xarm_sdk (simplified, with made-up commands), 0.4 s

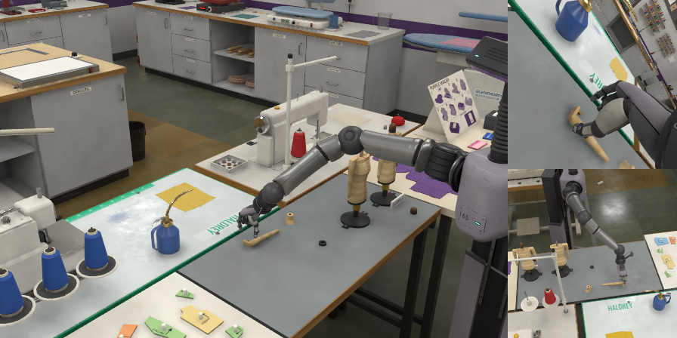R 494 -567 824, -1 0 -100, 34 -94 0, 34, tips 12 8 104, 13 72 105, 5 37 62, -8 34 55. Base. Camera 1228 788 1795, -44 -79 -43, -87 49 0
arm.set_servo_cartesian([493.8, -566.5, 823.9, -179.7, 0.6, 19.9])
arm.set_gripper_position(360)
arm.move_thumb(12.4, 7.5, 104.3)
arm.move_index(12.5, 71.6, 105.2)
arm.move_middle(5.3, 36.8, 62.1)
arm.move_ring(-8.2, 33.7, 55.3)
base.move(0.0, 0.0, 0.0)

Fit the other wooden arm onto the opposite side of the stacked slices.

arm.set_servo_cartesian([493.5, -573.3, 808.5, -180.1, 0.0, 20.1])
arm.move_thumb(12.5, 7.3, 104.4)
arm.move_index(12.5, 71.4, 105.2)
arm.move_middle(5.3, 37.0, 61.7)
arm.move_ring(-8.2, 34.0, 54.6)
base.move(0.0, 0.1, 0.0)
